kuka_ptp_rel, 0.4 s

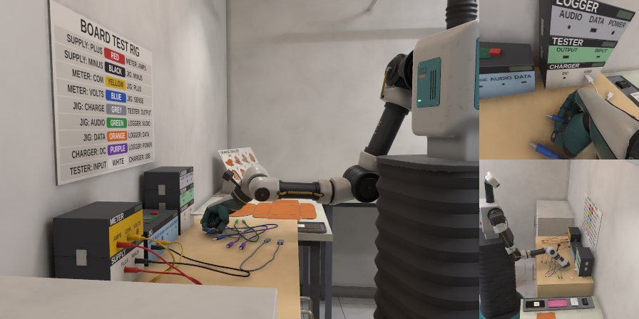R joints 14 9 80 -10 -54 67, 559 -331 873, 35 26 -90, 59 -80 0, 0, tips 18 35 105, 19 56 107, 6 43 64, -9 41 57, -21 40 52. Torso joints 449. Base. Camera 666 864 1198, -16 -98 -8, -99 17 -1

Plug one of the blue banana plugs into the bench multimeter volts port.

PTP_REL {A1 0.09, A2 -0.99, A3 5.77, A4 -4.23, A5 -7.64, A6 4.77}
SET_thumb({thumb_x -1.0, thumb_y -4.0, thumb_z 1.5})
SET_index({index_x -1.1, index_y 3.2, index_z 1.6})
SET_ring({ring_x -0.5, ring_y 1.0, ring_z -0.4})
